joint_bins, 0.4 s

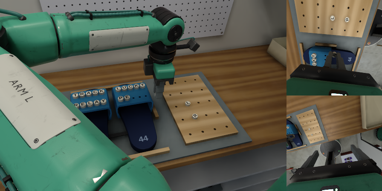R joints 124 42 -90 105 -60 104 -113, 488 -186 399, 0 0 -100, 0 -100 0, 110. L joints 101 42 -104 111 95 -81 -22, 540 175 123, 0 0 -100, -100 -1 0, 15. Torso joints 596. Camera 75 304 565, 71 -13 -69, -15 -99 3

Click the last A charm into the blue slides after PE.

128 128 128 128 128 128 128 255 125 148 129 116 125 125 110 1 128
